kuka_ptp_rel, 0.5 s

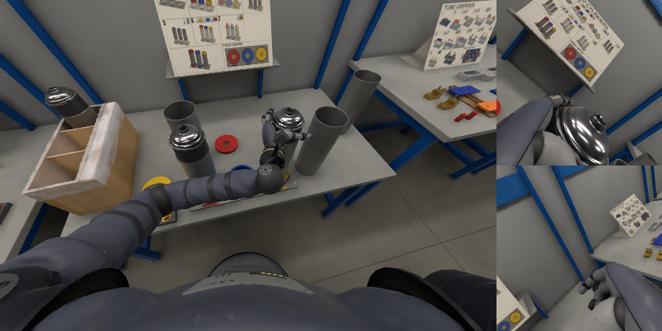R joints 109 82 -58 113 81 -76 99, 497 -362 1311, 62 61 -50, 71 -71 0, 38, tips 15 10 125, 15 83 125, 6 44 74, -10 40 66, -22 39 60. L joints 45 7 -75 111 -33 -79 155, 526 -133 1001, 64 -76 -11, -77 -64 -1, 96, tips 15 26 117, 21 -123 114, 4 -119 118, -13 -119 114, -29 -119 90. Torso joints 645. Base. Head 0 55. Camera 122 0 1346, 57 0 -82, 0 -100 0

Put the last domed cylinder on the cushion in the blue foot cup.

R: PTP_REL {A1 0.03, A2 -0.04, A3 0.01, A4 0.02, A5 -0.02, A6 -0.05, A7 0.04}
R: GRIP(38.5)
L: PTP_REL {A1 -0.18, A2 0.59, A3 0.34, A4 1.40, A5 0.17, A6 -0.46, A7 -0.43}
L: SET_thumb({thumb_x -0.4, thumb_y -1.1, thumb_z 0.4})
L: SET_index({index_x 0.1, index_y 1.8, index_z 0.7})
L: SET_little({little_x 0.5, little_y 2.3, little_z 1.8})
